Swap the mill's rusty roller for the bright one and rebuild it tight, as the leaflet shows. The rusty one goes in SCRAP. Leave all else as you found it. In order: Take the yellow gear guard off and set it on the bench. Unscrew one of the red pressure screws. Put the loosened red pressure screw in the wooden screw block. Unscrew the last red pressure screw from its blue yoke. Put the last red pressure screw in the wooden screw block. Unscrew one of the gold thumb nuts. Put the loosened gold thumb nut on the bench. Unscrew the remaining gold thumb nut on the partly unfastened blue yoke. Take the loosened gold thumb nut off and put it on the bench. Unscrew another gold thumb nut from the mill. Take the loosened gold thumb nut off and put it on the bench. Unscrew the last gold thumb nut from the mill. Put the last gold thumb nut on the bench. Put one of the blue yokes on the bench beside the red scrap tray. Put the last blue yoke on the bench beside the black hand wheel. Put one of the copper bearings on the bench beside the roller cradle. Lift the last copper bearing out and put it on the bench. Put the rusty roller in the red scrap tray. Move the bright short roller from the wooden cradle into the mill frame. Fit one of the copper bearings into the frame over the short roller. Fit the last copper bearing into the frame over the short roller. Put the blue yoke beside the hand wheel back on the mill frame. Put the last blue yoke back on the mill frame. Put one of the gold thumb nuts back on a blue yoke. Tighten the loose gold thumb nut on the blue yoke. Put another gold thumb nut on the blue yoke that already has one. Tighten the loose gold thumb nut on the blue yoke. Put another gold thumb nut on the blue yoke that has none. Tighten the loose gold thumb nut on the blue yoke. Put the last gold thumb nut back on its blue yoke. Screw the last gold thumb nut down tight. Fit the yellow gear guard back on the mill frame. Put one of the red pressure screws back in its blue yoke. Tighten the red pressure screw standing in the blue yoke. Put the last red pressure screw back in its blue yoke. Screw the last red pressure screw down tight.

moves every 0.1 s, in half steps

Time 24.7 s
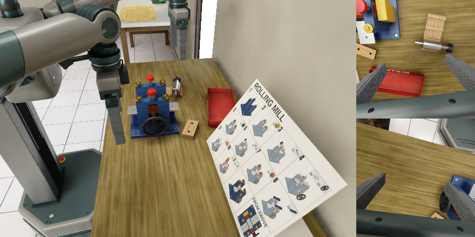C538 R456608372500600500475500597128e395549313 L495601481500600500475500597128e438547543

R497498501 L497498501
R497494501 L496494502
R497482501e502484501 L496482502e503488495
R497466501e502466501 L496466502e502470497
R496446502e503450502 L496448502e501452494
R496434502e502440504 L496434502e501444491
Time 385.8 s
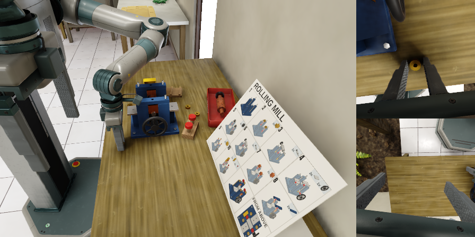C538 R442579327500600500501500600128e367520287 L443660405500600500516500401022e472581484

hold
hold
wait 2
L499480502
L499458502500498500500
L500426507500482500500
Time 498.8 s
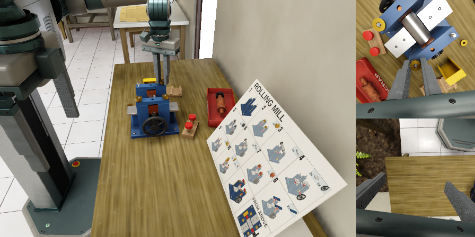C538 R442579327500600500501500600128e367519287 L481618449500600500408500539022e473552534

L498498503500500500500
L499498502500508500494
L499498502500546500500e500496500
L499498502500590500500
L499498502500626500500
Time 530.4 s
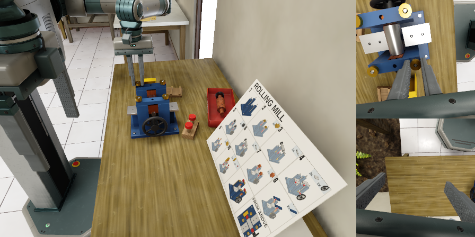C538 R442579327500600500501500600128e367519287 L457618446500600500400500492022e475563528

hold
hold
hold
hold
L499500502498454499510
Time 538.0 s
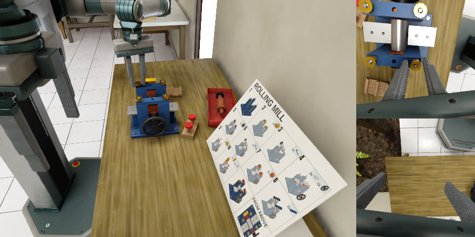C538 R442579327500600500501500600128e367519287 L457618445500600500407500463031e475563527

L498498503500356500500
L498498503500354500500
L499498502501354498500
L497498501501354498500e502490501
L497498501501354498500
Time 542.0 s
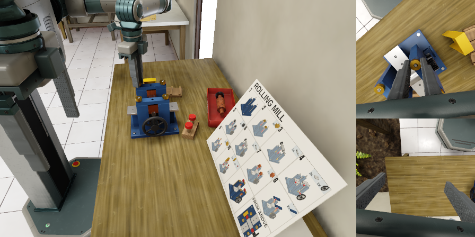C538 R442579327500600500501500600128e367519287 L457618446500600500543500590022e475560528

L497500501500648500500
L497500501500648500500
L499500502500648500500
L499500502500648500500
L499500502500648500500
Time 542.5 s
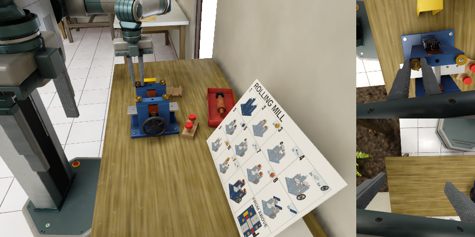C538 R442579327500600500501500600128e367519287 L457618446500600500598500519022e475561528

L499500502500648500500
L499500502500648500500
L499500502500648500500
L499500502500648500500
L499500502500648500500
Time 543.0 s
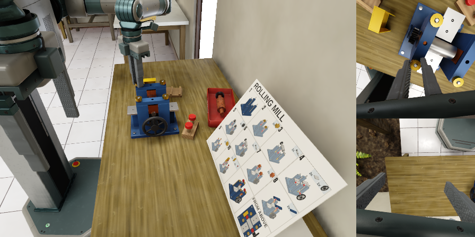C538 R442579327500600500501500600128e367519287 L457618446500600500557500418022e475562528

L499500502500648500500
L499500502500648500500
L499500502500648500500
L499500502500648500500
L499500502500648500500
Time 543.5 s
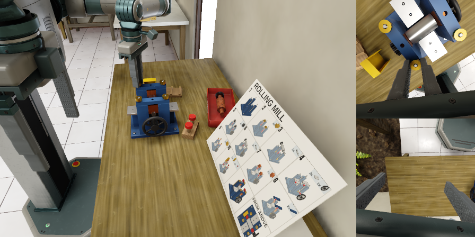C538 R442579327500600500501500600128e367519287 L457618446500600500458500409022e475563528

L499500502500648500500e500498500
L499500502500648500500
L499500502500640500500
L499500502500602500500
L497500501500558500500
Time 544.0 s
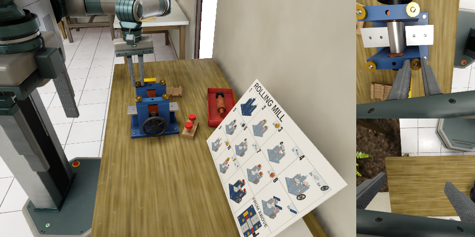C538 R442579327500600500501500600128e367519287 L457619446500600500402500479022e475563528

hold
hold
hold
hold
L499500502500454500510
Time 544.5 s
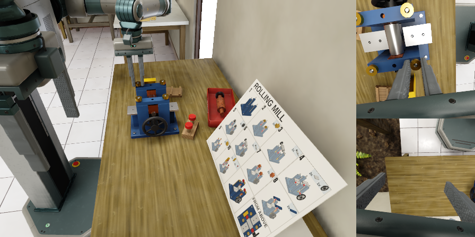C538 R442579327500600500501500600128e367519287 L457619446500600500401500484022e475563528

L499500502500408500509
L499498502500370500500
L496498502500358500500
L496498502500356500500
L496498502500354500500
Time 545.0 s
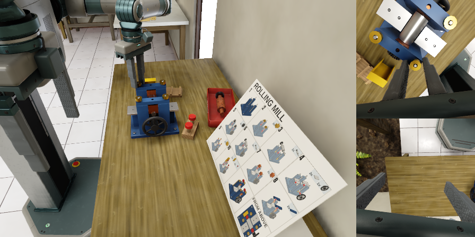C538 R442579327500600500501500600128e367519287 L457619446500600500451500413031e475563528

L499498502500354500500
L499498502500354500500
L499498502500354500500
L498498503500354500500
L496498502500354500500
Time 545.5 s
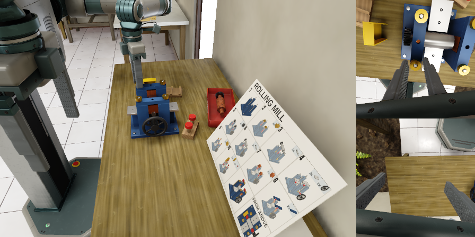C538 R442579327500600500501500600128e367519287 L457619446500600500540500408031e475562528

L496498502500354500500
L497498501500354500500
L499498502500354500500e500492500
L499500502500356500500
L499500502500356500500
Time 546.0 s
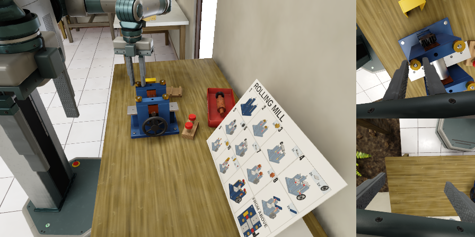C538 R442579327500600500501500600128e367519287 L457618446500600500600500497031e475561528

L497500501500354500500
L497498501500354500500
L497498501500354500500
L498498503500354500500e501490503
L498498503500354500500
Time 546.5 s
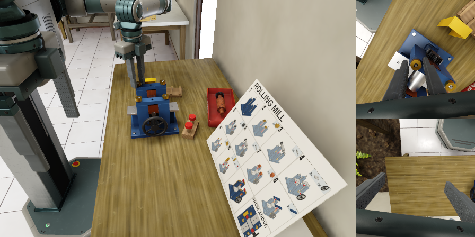C538 R442579327500600500501500600128e367519287 L457619445500600500554500584031e475560528

L498498503500354500500
L497496501500354500500
L497498501500354500500
L497498501500354500500
L499500502498360499500
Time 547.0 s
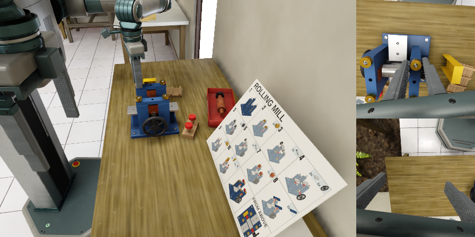C538 R442579327500600500501500600128e367519287 L457619445500600501465499594031e475558528

L498498503498384499500
L498498503498416499500
L498498503500450500500
hold
hold
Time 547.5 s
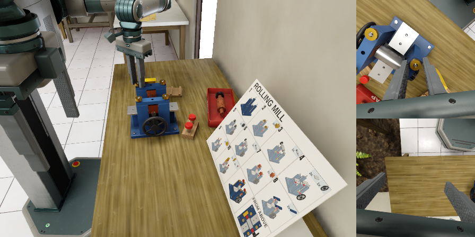C538 R442579327500600500501500600128e367519287 L457619446500600500419500558031e475558528

L497498501500500500487
hold
hold
hold
L497498501500506500494
L497498501500544500500
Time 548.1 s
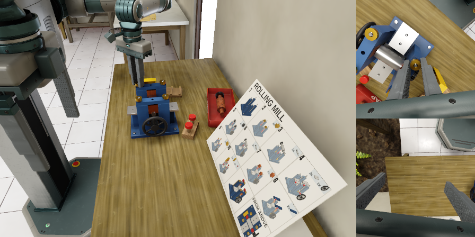C538 R442579327500600500501500600128e367519287 L457619446500600500419500559022e475558528

L497498501500588500500
L497498501500624500500
L497498501500638500500
L497498501500642500500
L497498501500642500500
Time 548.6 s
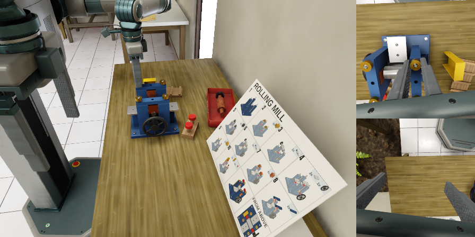C538 R442579327500600500501500600128e367519287 L457619446500600500483500599022e475559528

L497498501500644500500
L497498501500644500500
L497498501500644500500
L497498501500644500500
L497498501500644500500
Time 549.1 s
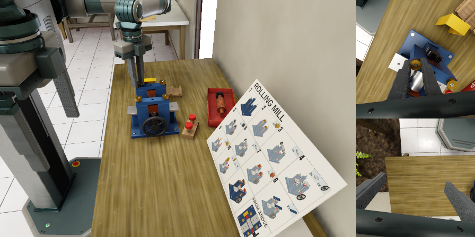C538 R442579327500600500501500600128e367519287 L457619446500600500568500574022e475561528

L497498501500644500500
L499498502500642500500
L499498502500642500500e499500497
L499498502500644500500
L499498502500644500500
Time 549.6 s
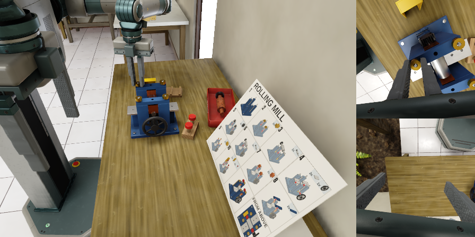C538 R442579327500600500501500600128e367519287 L457619446500600500596500472022e475561528

L499498502500644500500
L499498502500644500500
L499498502500644500500
L499498502500644500500
L499498502500642500500
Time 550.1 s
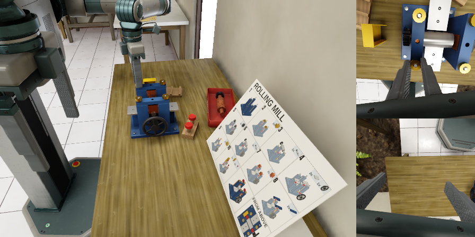C538 R442579327500600500501500600128e367519287 L457619446500600500527500404022e475562528

L499498502500642500500
L499498502500644500500
L499498502500644500500
L499498502498644499500
L499498502498636499500
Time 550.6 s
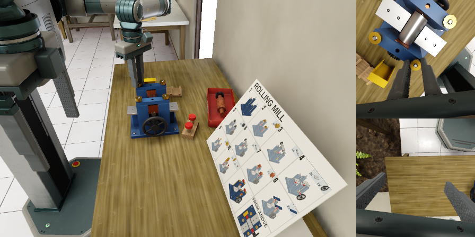C538 R442579327500600500501500600128e367519287 L457619446500600500433500426022e475563528

L499498502498598499500
L499498502500554500500
L497498501500520500500
hold
hold
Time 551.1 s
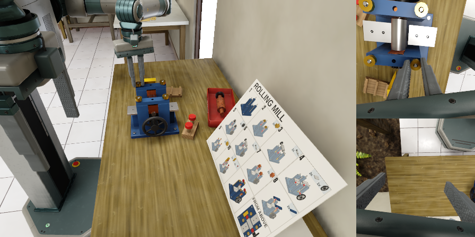C538 R442579327500600500501500600128e367519287 L457619446500600500408500462022e475563528

hold
L499498502500460500510
L499498502500422500509
L499498502500388500500
L496500502500378500500
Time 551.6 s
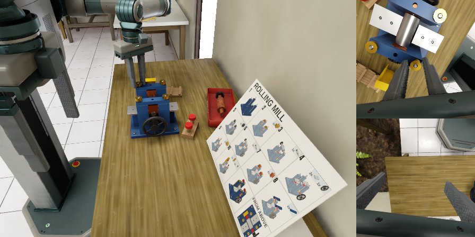C538 R442579327500600500501500600128e367519287 L457619445500600500425500434031e475563528

L496500502500376500500
L496500502500374500500
L499498502500374500500
L499498502500378500500
L499498502501398498500
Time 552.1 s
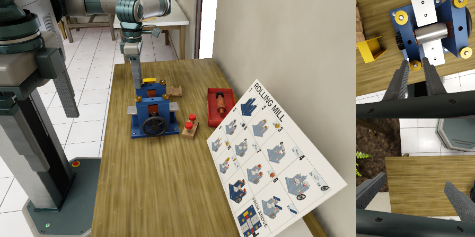C538 R442579327500600500501500600128e367519287 L457619445499600500512500401031e475563528

L498498503501422498500e501490498
L496498502500454500500
hold
hold
L499498502500498500481
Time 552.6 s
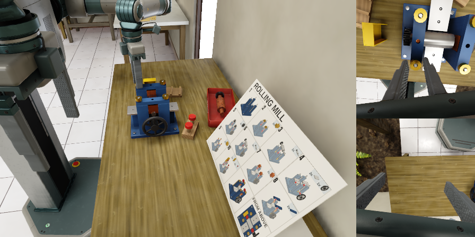C538 R442579327500600500501500600128e367519287 L457619446499600500538500408031e475562528

hold
hold
hold
L499498502500504500500
L499498502500524500500
L499498502500548500500
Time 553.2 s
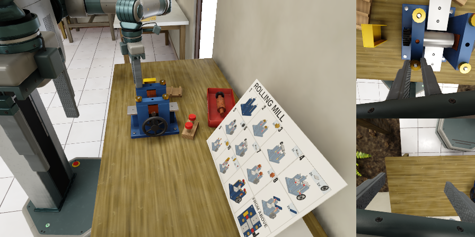C538 R442579327500600500501500600128e367519287 L457619446499600500536500407022e475562528

L499498502498566499500
L499498502498574499500
L499498502498572499500
L499498502498568499500
L499498502498564499500
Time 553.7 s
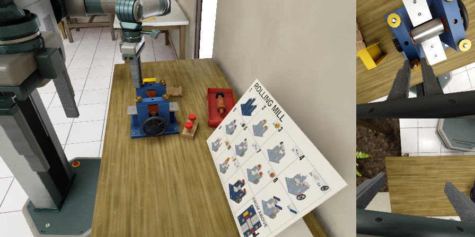C538 R442579327500600500501500600128e367519287 L457619446500600500484500401022e475562528

L499498502498558499500
L499498502500542500500
hold
hold
hold
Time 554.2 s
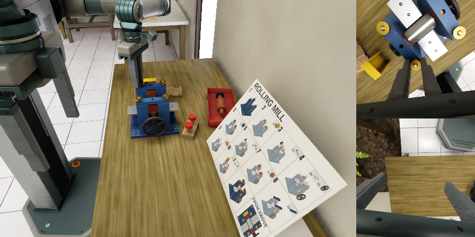C538 R442579327500600500501500600128e367519287 L457619446500600500463500407022e475562528

hold
L499498502498512499500
L499498502498520499500
L499498502498520499500
hold
hold
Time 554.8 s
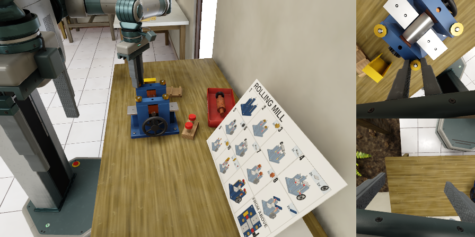C538 R442579327500600500501500600128e367519287 L457619446500600500456500410022e475563528

hold
L499498502500504500500
hold
hold
L499498502500504500511
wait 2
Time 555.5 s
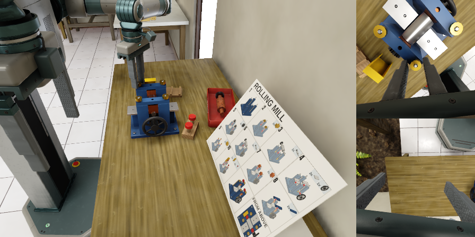C538 R442579327500600500501500600128e367519287 L457619446500600500455500411032e475563528

L496500502
L496486502500500500500
L496464502500498500500
L501444514500474500500
L505438535500436500500
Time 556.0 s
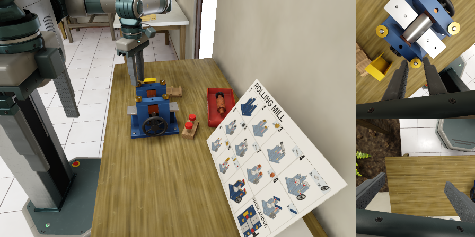C538 R442579327500600500501500600128e367519287 L457615446500600500456500410033e475560528

L509450556500396500500
L511474569500368500500
L512498576500356500540
L513518577500350500500
L515528578500350500500e470506584
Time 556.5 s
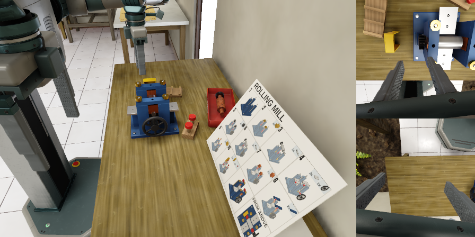C538 R442579327500600500501500600128e367519287 L460610459500600499540500408066e471555542

L515538578502350501500e469512579
L513544577502350501500e466516580
L513554577502350501500
L512556567501370498500
L508556551500402500500
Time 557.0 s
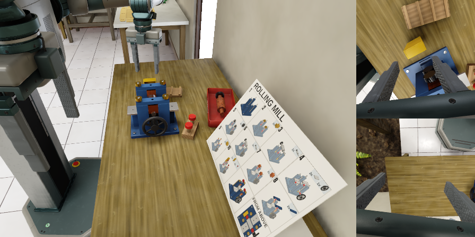C538 R442579327500600500501500600128e367519287 L463619474500600500599500489073e464559558

L503544532500440500500
L500526516
L499510506
hold
hold
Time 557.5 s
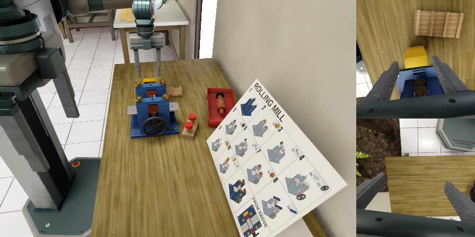C538 R442579327500600500501500600128e367519287 L464625477500600500599500515073e461563562

hold
L499514502
L497530501
L497548501
L497552501501498498500
L499552502
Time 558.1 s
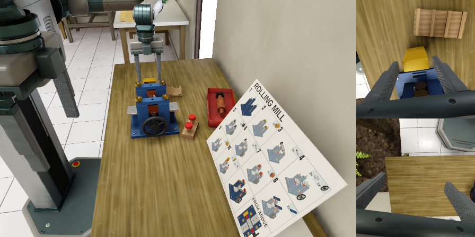C538 R442579327500600500501500600128e367519287 L464632477500600500599500515073e461567562

L499546502
L499532502
hold
hold
hold
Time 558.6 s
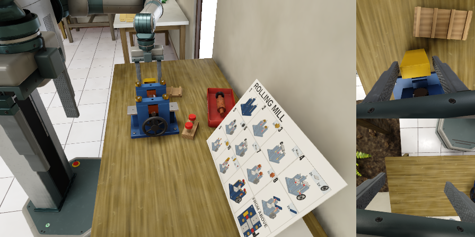C538 R442579327500600500501500600128e367519287 L464638477500600500599500516073e461571562

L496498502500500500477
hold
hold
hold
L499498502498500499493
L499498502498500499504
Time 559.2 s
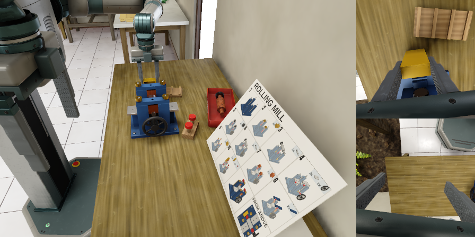C538 R442579327500600500501500600128e367519287 L464638477500600501599500516054e461571562

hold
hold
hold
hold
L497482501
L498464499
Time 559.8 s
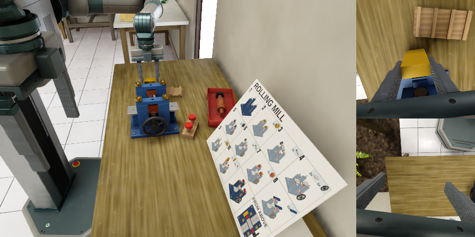C538 R442579327500600500501500600128e367519287 L464637477500600500599500516054e461571562

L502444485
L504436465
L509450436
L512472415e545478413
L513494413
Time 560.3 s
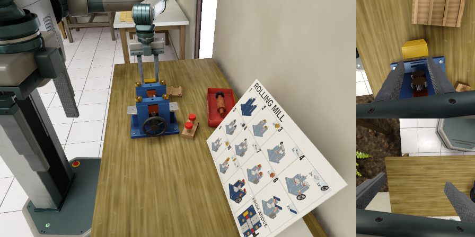C538 R442579327500600500501500600128e367519287 L466628467500600500599500516049e466565554

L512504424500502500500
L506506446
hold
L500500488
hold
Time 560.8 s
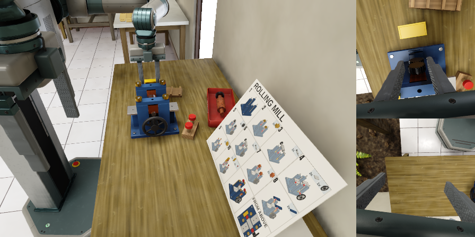C538 R442579327500600500501500600128e367519287 L467629458500600500599500515049e471565542

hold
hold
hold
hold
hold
